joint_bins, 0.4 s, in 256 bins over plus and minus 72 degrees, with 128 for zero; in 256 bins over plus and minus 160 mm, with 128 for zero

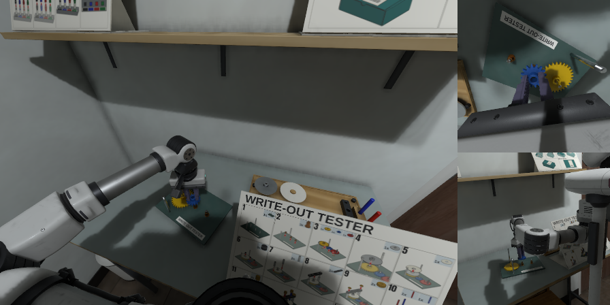R joints -94 99 86 124 81 89 135, 578 208 980, 0 0 -100, -26 97 0, 20. Torso joints 670. Base. Camera 255 15 1473, 77 14 -63, 17 -98 0

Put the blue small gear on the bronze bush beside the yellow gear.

129 126 131 128 131 126 129 0 128 128 128 128
